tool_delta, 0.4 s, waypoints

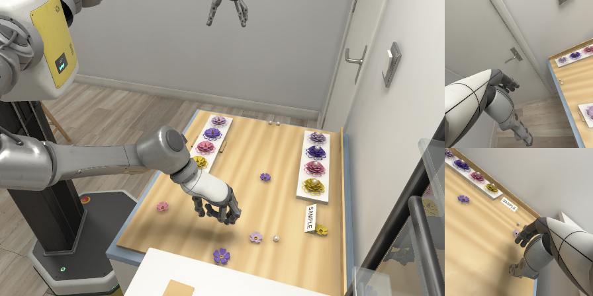R -11 621 493, 0 100 0, 96 0 -26, 49, tips 13 18 134, 26 83 135, 7 84 135, -11 44 71. L 19 366 1146, 0 100 0, -100 0 -9, 104, tips 9 10 133, 25 -112 135, 6 -113 135, -11 -113 131. Base. Camera 702, 1 64 77, 100 -1 0

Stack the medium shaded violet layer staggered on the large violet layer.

R435534518499500524499t500500500i500500500m500500500r500500500 L500500500 B500500500
